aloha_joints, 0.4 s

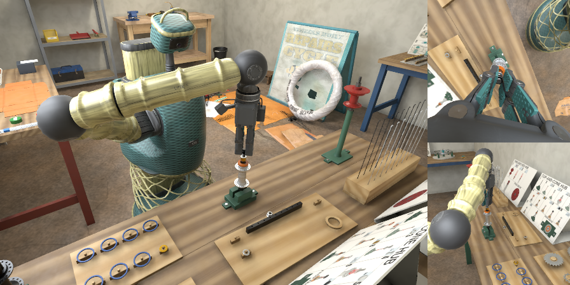R joints 131 42 79 100 -58 -101 -158, 657 -164 206, 1 0 -100, -60 80 -1, 13. Torso joints 273. Base. Camera 1081 -671 622, -63 57 -52, 67 74 0
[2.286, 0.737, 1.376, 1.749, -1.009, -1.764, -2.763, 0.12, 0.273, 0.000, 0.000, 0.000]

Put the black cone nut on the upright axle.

[2.280, 0.740, 1.369, 1.763, -1.015, -1.749, -2.759, 0.06, 0.273, 0.000, 0.000, 0.000]
